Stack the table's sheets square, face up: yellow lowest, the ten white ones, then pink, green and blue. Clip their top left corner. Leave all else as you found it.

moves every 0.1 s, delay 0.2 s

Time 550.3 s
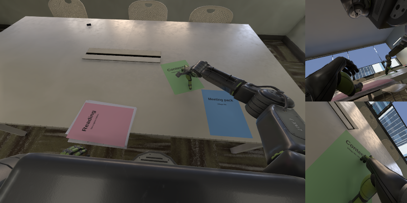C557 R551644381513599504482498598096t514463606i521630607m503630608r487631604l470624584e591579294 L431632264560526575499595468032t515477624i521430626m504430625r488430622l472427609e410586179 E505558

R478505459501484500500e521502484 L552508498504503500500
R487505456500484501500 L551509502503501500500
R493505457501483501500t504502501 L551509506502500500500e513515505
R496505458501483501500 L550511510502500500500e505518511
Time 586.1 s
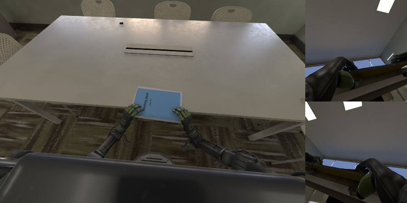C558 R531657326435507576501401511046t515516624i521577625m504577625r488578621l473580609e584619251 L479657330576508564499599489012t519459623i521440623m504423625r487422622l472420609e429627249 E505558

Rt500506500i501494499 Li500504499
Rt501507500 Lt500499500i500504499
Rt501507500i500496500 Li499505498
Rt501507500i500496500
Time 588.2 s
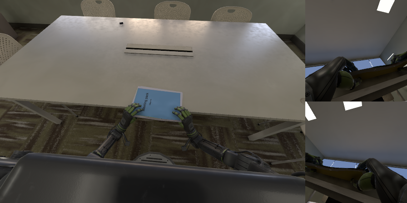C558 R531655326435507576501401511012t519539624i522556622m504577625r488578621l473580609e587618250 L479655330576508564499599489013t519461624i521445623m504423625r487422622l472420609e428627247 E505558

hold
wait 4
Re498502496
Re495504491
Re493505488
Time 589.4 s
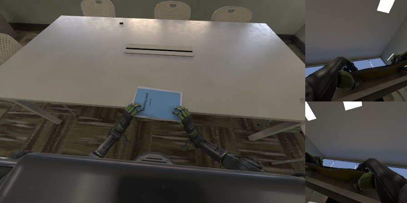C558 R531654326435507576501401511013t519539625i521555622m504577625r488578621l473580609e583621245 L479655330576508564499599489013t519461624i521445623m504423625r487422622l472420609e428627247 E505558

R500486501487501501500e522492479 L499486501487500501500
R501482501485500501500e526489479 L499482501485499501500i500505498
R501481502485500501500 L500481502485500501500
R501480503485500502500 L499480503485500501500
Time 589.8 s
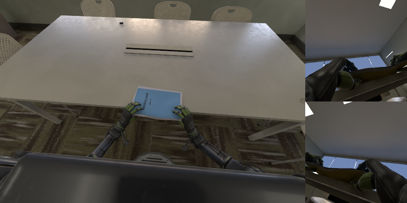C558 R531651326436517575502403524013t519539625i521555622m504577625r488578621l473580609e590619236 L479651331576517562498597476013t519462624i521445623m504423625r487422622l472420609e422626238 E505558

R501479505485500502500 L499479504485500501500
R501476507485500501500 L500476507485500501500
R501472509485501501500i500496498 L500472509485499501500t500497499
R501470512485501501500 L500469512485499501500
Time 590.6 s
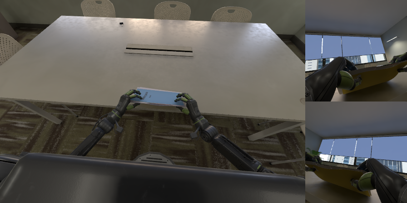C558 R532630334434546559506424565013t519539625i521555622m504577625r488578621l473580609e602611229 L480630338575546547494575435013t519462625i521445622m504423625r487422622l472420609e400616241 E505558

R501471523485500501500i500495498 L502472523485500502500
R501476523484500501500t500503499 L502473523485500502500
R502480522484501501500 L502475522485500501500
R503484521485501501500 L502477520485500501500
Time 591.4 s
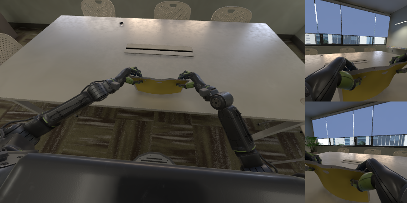C558 R533611351432565532508463592013t519538625i522554622m504577625r488578621l473580609e590617249 L482609356573566520492537408013t519462625i521445622m504423625r487422622l472420609e385588278 E505558

R502493521486504501500 L502489521486496501500
R502494522488507502500 L503492523488494500500
R502494523489509502500 L503493524489491500500
R502495522489510501500 L503495521489490500500
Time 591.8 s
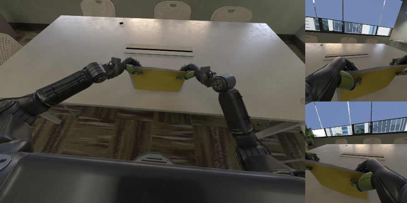C558 R534609360431570520513484598013t519538625i522554622m504577625r488578621l473580609e587613263 L482604365571570508496516401013t518462625i521446622m504423625r487422622l472420609e389581289 E505558

R501498519491511501500 L503497518491489500500
R500501514495513501500 L503500514495487500500
R499504509499515500500 L503504509498485500500e513508507
R498507503501515500500 L502508503500485500500
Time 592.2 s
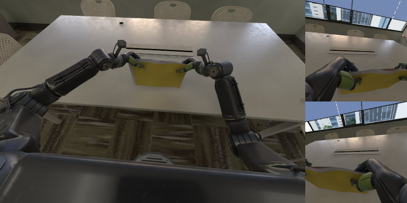C558 R535608370432571520528500596013t519538625i522554622m504577625r488578621l473580609e581611272 L483603374570571509512500401013t518462625i521446622m504423625r487422622l472420609e396582295 E505558

R498508499501514500500 L502508499501487500500
R499505498 L502505498501492500500
R500501499500502500500 L501501499
hold
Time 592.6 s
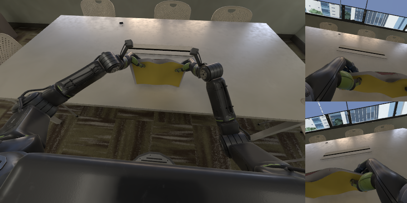C558 R534611372438570534548500588013t519538625i522554622m504577625r488578621l473580609e575614270 L484607376567571522532500405013t518462624i521446622m504423625r487422622l472420609e400586295 E505558

hold
hold
hold
R500498498 L500498498
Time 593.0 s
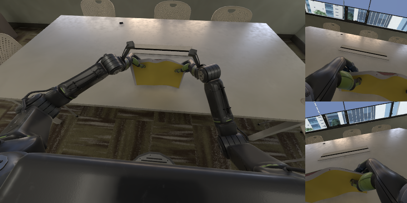C558 R534611372438571534548500588013t519538625i522554622m504577625r488578621l473580609e575614270 L484607376567571523533500406013t518462624i521445622m504423625r487422622l472420609e400586295 E505558

R501498498 L501498498
hold
hold
L500498499
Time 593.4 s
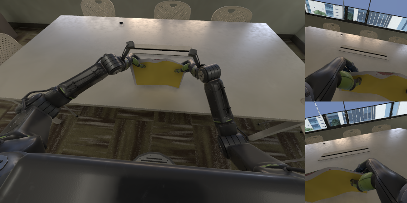C558 R534611372438571534548500588013t519538625i522554622m504577625r488578621l473580609e575614270 L484607376567571523533500405013t518462624i521445622m504423625r487422622l472420609e400586295 E505558

hold
hold
hold
hold
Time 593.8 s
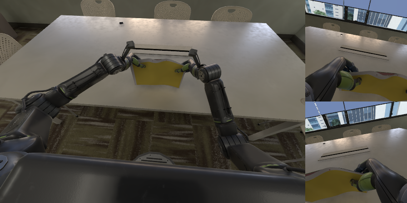C558 R534611372438571534548500588013t519538625i522554622m504577625r488578621l473580609e575614270 L484607376567571523533500405013t518462624i521445622m504423625r487422622l472420609e400586295 E505558

hold
R500498499500501500500t496499499i499509503m500497500r500497500l500496500 L500501499t497504500i500491503m500504500r500504500l500503500
R500497498m500488500r500488500l500488500 L500504499500499500500t497505500m500512500r500513500l500511500
R500497498t497498500m500488500r500488500l500488500 L500506498m500512500r500513500l500511500
R501498499500501500500t499497501m500488500r500488500l500488500 L500505498t499502500m500512500r500512499l500511500
R501498499t500501500i500499500m500502500l500494500 L500505499500499500500t500496499i500502500m500498500
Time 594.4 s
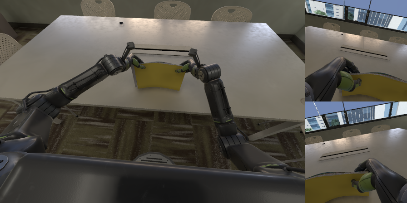C558 R534611372438571534549500587013t515537624i521562625m504567625r487568622l472569609e575615270 L484608376567571524533500406016t515466624i521437625m504433625r487433622l472430610e400587295 E505558

Rt501508497i500495499m500503499r500495500l500496500 L500505499t499500500i500503500m500504500l501505500
Rt500498500i500498500m500496500r500498500l500499500 Lt500498499i500501499m500502499r500504500l501505500
Lt500502500i500501500m500505500r500501500l500501500
Ri500501501 L501499499m500502500
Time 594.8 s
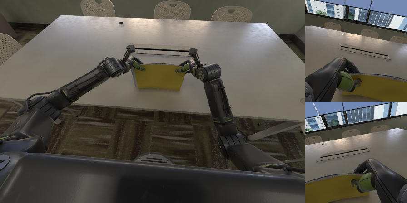C558 R535610372438571535550500587008t516539623i521559625m504566625r487561622l472563609e574615270 L484611376566571524534500406012t515465624i521439625m504438625r487440621l473438610e400588294 E505558

hold
Lr500499500
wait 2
R503500498504501505500t500496500i500503500m500503500r500503500l500503500 L497501499503499494500t500503500i500497500m500497500r500497500l500497500
R506503498507503511500 L494503499505497488500
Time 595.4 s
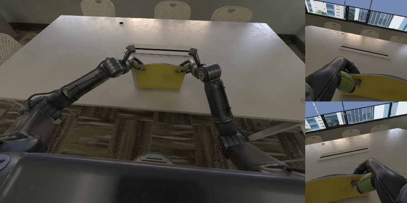C558 R534610372438571535550500587012t515534625i521560626m504560625r487561622l472563609e574615270 L484611376566571524534500406012t515467624i521440625m504439625r487439621l472437610e401588294 E505558

R506504497508503513500 L493504498506497486500
R504504497508502514500t500499500 L495503498506497485500
R503505498508502514500 L497505499506498485500
R502507499508502513500 L498506499506499486500
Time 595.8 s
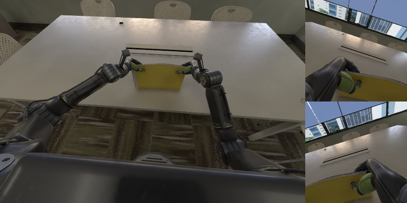C558 R536611371430557543552500585018t515530625i521563626m504563625r487563622l472566609e574619261 L482612376576556531538500407017t515469624i521437625m504437625r487436621l472434610e398595286 E505558

R502507499509501513500 L499507499506499486500
R501506498509500513500 L500506499506499486500
R502507498508500513500 L500507499507500486500
R501509498508500513500 L500509499507500485500
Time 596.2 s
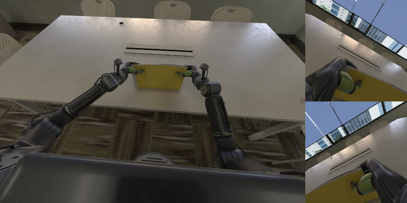C558 R537614372421535551554500584018t515530625i521563626m504563625r487564622l472566609e573622254 L482614376586536536539500408018t515470624i521437625m504437625r487436621l472434610e401604278 E505558

R500512499508499513500 L500512499506500486500
R499513499508499512500 L501513499505501487500
R497513500506498509500 L504513499504502490500
R496512500504498506500 L506513499503503493500
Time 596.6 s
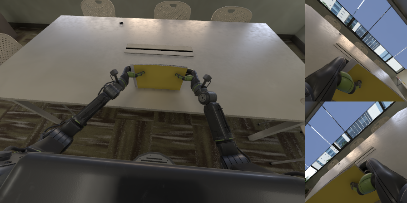C558 R536618372416513553553500585018t515530625i521563626m504563625r487564622l472566609e580621252 L482618376592513538538500408018t515470624i521437625m504437625r487436621l472434610e409614271 E505558

R497508500502499503500 L507507499
R494503499500499501500 L508502499
R491499499 L508499498500501500500
R490498500500499500500 L508499498
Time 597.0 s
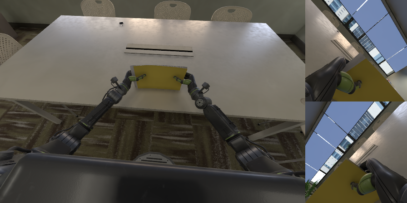C558 R534622372414504551551500586018t515530625i521563626m504563625r487564622l472566609e589615256 L484622376593504536536500407018t515470624i521437625m504437625r487436621l472434610e413616270 E505558

R491499500 L508499499
R493499500500499500500 L508499499500501500500
R494499500500498500500 L506499499
R495499500 L505499499500501500500
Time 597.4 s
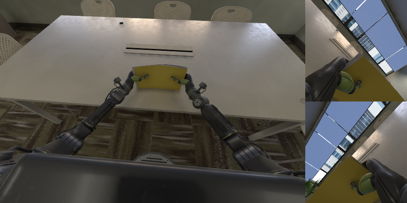C558 R530622372414504550550500586018t515530625i521563626m504563625r487564622l472566609e587616257 L488623376594504535535500406018t515470624i521437625m504437625r487436621l472434610e415616271 E505558

R496498499500499500500 L505499498500501500500
R495499499500499500500 L504498499500502500500
R495499500500498500500 L504499499
R496499500 L504499499500501500500
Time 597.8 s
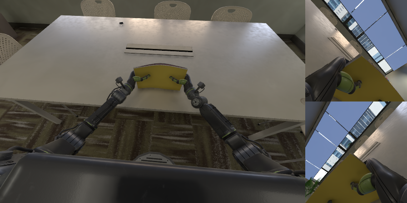C558 R528622372413504548548500588018t515530625i521563626m504563625r487564622l472566609e587615259 L490623376594504533533500406018t515470624i521437625m504437625r487436621l472434610e415616273 E505558

R498498499
hold
hold
hold
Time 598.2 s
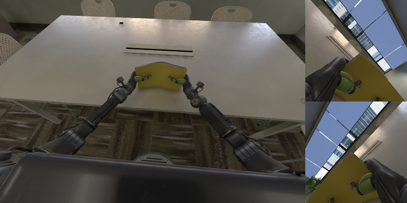C558 R527622372412504547547500588018t515530625i521563626m504563625r487564622l472566609e588614260 L492623375595504531531500405018t515470624i521437625m504437625r487436621l472434610e415616273 E505558

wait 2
R499499500
L500499500
hold
L500499499
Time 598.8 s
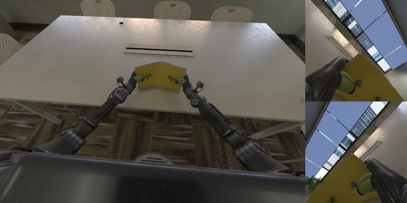C558 R526622373412504547547500588018t515530625i521563626m504563625r487564622l472566609e588614260 L492623376595504531531500405018t515470624i521437625m504437625r487436621l472434610e415616273 E505558

hold
hold
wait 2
R503499499 L497499499
R506499498 L494499500
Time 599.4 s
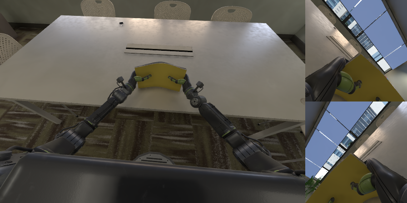C558 R526622373412504547547500588018t515530625i521563626m504563625r487564622l472566609e588614260 L492623376595504531531500405018t515470624i521437625m504437625r487436621l472434610e415616273 E505558

R506498498 L494499500
R505498499 L495499499
R501498499 L499499499
R497499499 L503499499
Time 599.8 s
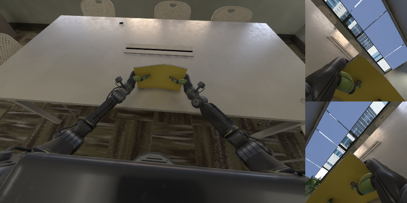C558 R529622372412504547547500588018t515530625i521563626m504563625r487564622l472566609e591612260 L490623376595504531531500405018t515470624i521437625m504437625r487436621l472434610e414615273 E505558

R495499500 L504499499
R495499500 L504499499
R495498499 L504499499
R496499499 L504498498
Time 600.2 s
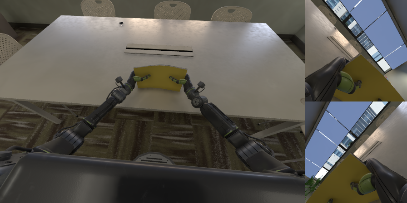C558 R528622373412504547547500588018t515530625i521563626m504563625r487564622l472566609e589613260 L491623376595504531531500405018t515470624i521437625m504437625r487436621l472434610e415615273 E505558

R497499499 L503498498
R498499499 L502499499
hold
hold
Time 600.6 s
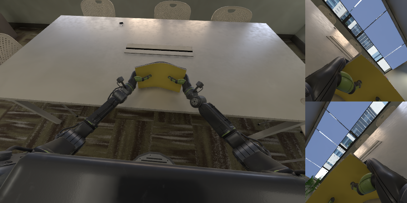C558 R526622373412504547547500588018t515530625i521563626m504563625r487564622l472566609e587614260 L492623376595504531531500405018t515470624i521437625m504437625r487436621l472434610e416616273 E505558

hold
hold
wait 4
R503498499 L496499499
R507498498500501500500 L493499499500499500500
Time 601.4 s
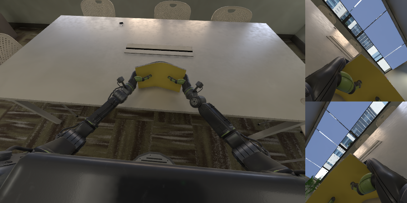C558 R526622373412504547547500588018t515530625i521563626m504563625r487564622l472566609e587614260 L492623376595504531531500405018t515470624i521437625m504437625r487436621l472434610e416616273 E505558

R509498498 L491498499
R508499498500501500500 L491498500500499500500
R508498499501502500500 L492498500500498500500
R508497498500502499500 L492497500500498501500
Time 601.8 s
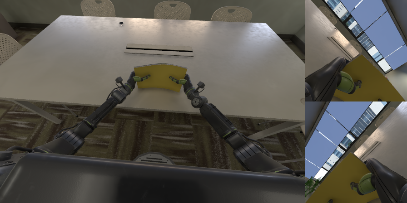C558 R529622372412504548548500588018t515530625i521563626m504563625r487564622l472566609e589614259 L489623376595504532532500405018t515470624i521437625m504437625r487436621l472434610e414615273 E505558

R506490498498501496500 L492492499499499505500
R505485498496500492500 L491486499497500509500
R505483498494500490500 L493482499496500511500e473477514
R505482499494500489500 L495481500496500511500
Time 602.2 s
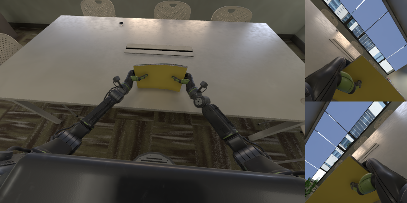C558 R532620372413508549550500587018t515530625i521563626m504563625r487564622l472566609e580620254 L485621376593509534534500406018t515470624i521437625m504437625r487436621l472434610e408612273 E505558

R504484500494499488500 L498483500496501512500
R502488500493499487500 L501488500495502515500
R500490500492498486500 L501491500495503516500
R500492500492497485500 L501493499495503516500
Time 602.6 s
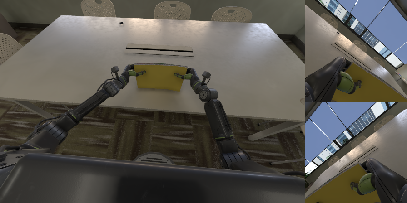C558 R535614372416529547549499587018t515530625i521563626m504563625r487564622l472566609e575621256 L484614376590528532534500406018t515470624i521437625m504437625r487436621l472434610e399600282 E505558

R500493500493497485500 L501494499495503516500
R499494500493497486500 L502494499495503516500
R499495500493497486500 L502495500495503516500
R500496500493497485500 L502495500495503515500e502474519
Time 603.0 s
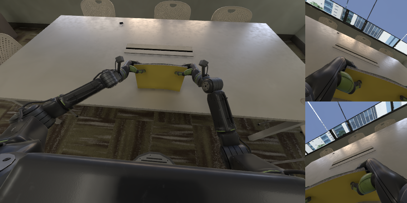C558 R535612372424552539546500589018t515530625i521563626m504563625r487564622l472566609e577617263 L484613376582552526530501405018t515470624i521437625m504437625r487436621l472434610e395587290 E505558

R500497500495498490500 L501497499497503510500
L500498499499501504500
hold
hold
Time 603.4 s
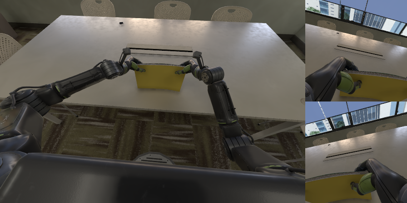C558 R535612372433567531542500591018t515530625i521563626m504563625r487564622l472566609e578614268 L483612376572567519526500403018t515470624i521437625m504437625r487436621l472434610e395580295 E505558

hold
hold
L501499499
R501499499
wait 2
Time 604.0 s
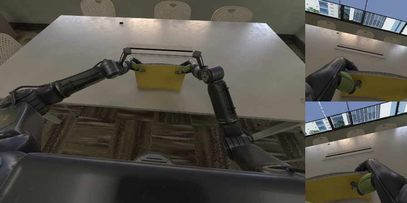C558 R535612372432567531542500591018t515530625i521563626m504563625r487564622l472566609e579614268 L484612376572567520526500404018t515470624i521437625m504437625r487436621l472434610e395580295 E505558

hold
L501499499t503498501i500502500
Li500505498
Lt502497501i500505499
Lt501495500i500505498
Lt501494499i500505498
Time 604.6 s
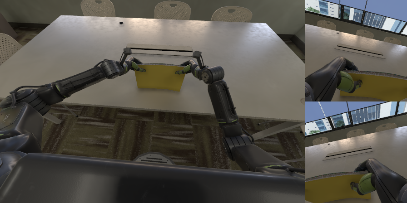C558 R535612372432567531542500591018t515530625i521563626m504563625r487564622l472566609e579614268 L484612376572567520526500404014t517468625i521440624m504437625r487436621l472434610e396580296 E505558

Lt501493499i500505498
Lt501495499i500505498
Li499505498
hold
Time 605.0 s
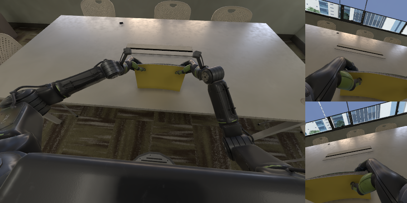C558 R535612372432567531542500591018t515530625i521563626m504563625r487564622l472566609e579614268 L484612376572567520526500404006t518462625i521445622m504437625r487436621l472434610e396580296 E505558

hold
Li500505498
Rt503504501i501497500
Ri501495499
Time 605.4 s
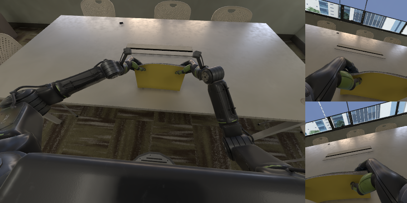C558 R535612372432567531542500591018t515530625i521563626m504563625r487564622l472566609e579614268 L484612376572567520526500404006t518462625i521446622m504437625r487436621l472434610e396580296 E505558

Rt503505500i500495499
Rt502508499i500495498
Ri500495498
Ri500495498
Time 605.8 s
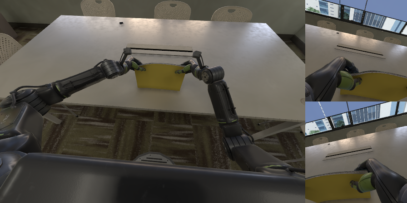C558 R535612372432567531542500591011t518535625i521558625m504563625r487564622l472566609e579614268 L484612376572567520526500404006t518463625i521447622m504437625r487436621l472434610e396580296 E505558

Ri499495498
Ri499495498
Ri499495498
hold
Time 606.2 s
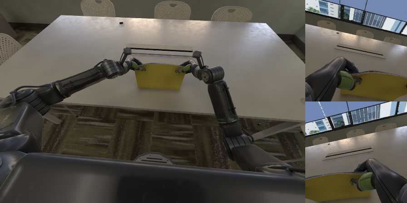C558 R535612372432567531542500591006t518538625i521555623m504563625r487564622l472566609e579614268 L484612376572567520526500404006t518463625i521447622m504437625r487436621l472434610e396580296 E505558

Ri500495498
hold
Ri500495498
hold
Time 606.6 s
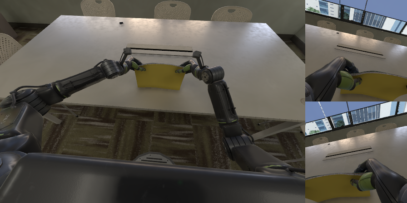C558 R535612372432567531542500591006t518538625i521554623m504563625r487564622l472566609e579614268 L484612376572567520526500404006t518463625i521447622m504437625r487436621l472434610e396580296 E505558

hold
R500494499505496498500 L500493499505504501500
R500489498509492496500 L500489499510508502500
R501490498511491496500 L500489498511510503500
R501493499511491496500 L500492498511509503500
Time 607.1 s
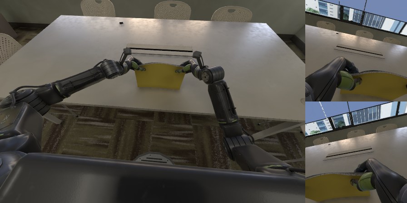C558 R535610372433567532538495592006t518538625i521554623m504563625r487564622l472566609e581613268 L484611376572567520522505403006t518463625i521447622m504437625r487436621l472434610e394579295 E505558

R500496498512492496500 L500495498513507502500
R500498497513493496500i499495498 L500499497513506501500
R500500495513494496500 L500500495513506501500
R500500494513494497500 L500499494514506502500
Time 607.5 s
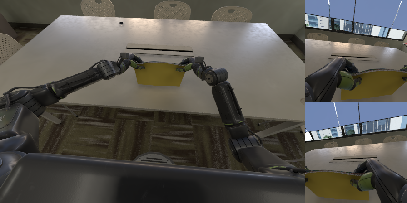C558 R535608372433565535526476594006t518538625i521554623m504563625r487564622l472566609e586613265 L484608376572565523509524403006t518463625i521447622m504437625r487436621l472434610e392581292 E505558

R500500492513494497500i500495498 L500499493514506502500
R500500492512495496500 L500500493513505501500
R499500491513494496500 L500500492513505501500
R499502489513494497500 L500501489514506501500
